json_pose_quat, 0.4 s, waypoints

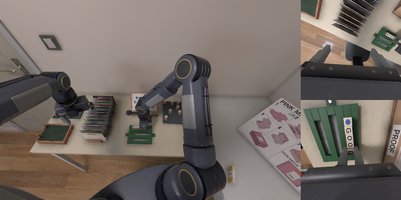R 428 -123 45, -1 0 -100, 93 -36 0, 16. L 445 166 276, 0 0 -100, 0 -100 0, 110. Base. Camera 46 -26 776, 61 -22 -76, -34 -94 0
{"right": {"position": [0.428, -0.123, 0.045], "rotation": [0.002, -0.825, -0.565, 0.002], "gripper": 0.016}, "left": {"position": [0.445, 0.166, 0.276], "rotation": [0.000, -1.000, 0.000, 0.001], "gripper": 0.110}, "base": [0.000, 0.000, 0.000]}

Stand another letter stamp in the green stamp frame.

{"right": {"position": [0.429, -0.122, 0.037], "gripper": 0.000}, "left": {"rotation": [0.001, -1.000, 0.000, 0.000]}}
